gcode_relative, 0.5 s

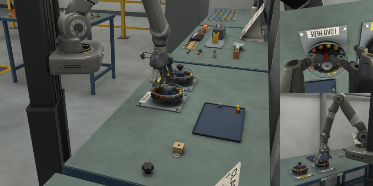R 435 93 83, 2 3 -100, 52 85 3, 10, tips 0 -19 157, 30 95 176, 0 14 159, -30 94 176. Base. Camera 316 -1314 666, 1 91 -41, 100 -2 0

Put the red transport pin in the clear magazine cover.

G91 G1 X0.2 Y0.1 Z-8.6 A0.0 B0.0 C0.0 S0.0
